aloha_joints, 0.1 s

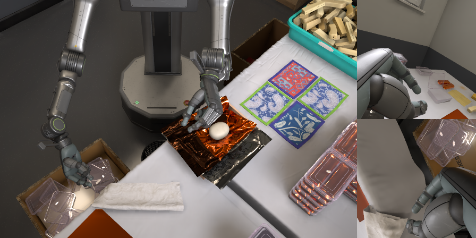R joints 40 20 53 62 -50 92, 892 -254 724, 55 84 -1, 40 -27 -88, 5, tips 18 39 148, 19 72 150, 7 52 88, -12 48 78, -25 47 71. L joints 45 6 105 4 -72 67, 825 115 1025, 60 -63 -49, -79 -56 -24, 5, tips 18 -39 148, 18 -73 149, 8 -52 88, -12 -48 78, -26 -46 71. Torso joints 596. Camera 1337 61 1842, -55 2 -84, 1 100 2
[0.788, 0.106, 1.832, 0.071, -1.256, 1.168, 0.04, 0.018, -0.039, 0.148, 0.018, -0.073, 0.149, 0.008, -0.052, 0.088, -0.012, -0.048, 0.078, -0.026, -0.046, 0.071, 0.698, 0.356, 0.917, 1.080, -0.876, 1.612, 0.04, 0.018, 0.039, 0.148, 0.019, 0.072, 0.150, 0.007, 0.052, 0.088, -0.012, 0.048, 0.078, -0.025, 0.047, 0.071, 0.596]

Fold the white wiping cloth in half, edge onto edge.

[0.785, 0.144, 1.869, 0.147, -1.277, 1.264, 0.04, 0.018, -0.039, 0.148, 0.018, -0.073, 0.150, 0.007, -0.052, 0.088, -0.012, -0.048, 0.079, -0.025, -0.046, 0.071, 0.711, 0.357, 0.856, 1.180, -0.894, 1.698, 0.04, 0.017, 0.040, 0.148, 0.018, 0.072, 0.150, 0.007, 0.052, 0.088, -0.012, 0.048, 0.078, -0.025, 0.047, 0.070, 0.596]
